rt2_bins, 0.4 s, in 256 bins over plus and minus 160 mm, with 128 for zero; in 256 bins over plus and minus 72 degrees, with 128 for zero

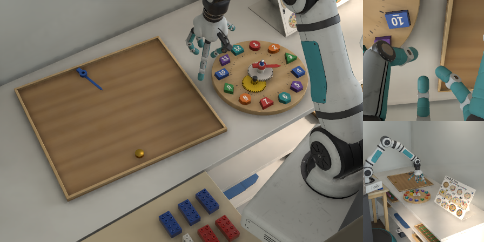R 593 -213 116, 12 0 -99, 97 22 11, 36, tips 0 -26 146, 113 -37 129, 15 21 147, -16 21 147, -113 -36 129. Base. Camera -101 772 1316, 38 -48 -79, -77 -64 2

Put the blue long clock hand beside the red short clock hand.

0 187 172 125 116 125 198 196 128 128 128 128 128 128 128 128 128 128 128 128 128 128 128 128 128 128
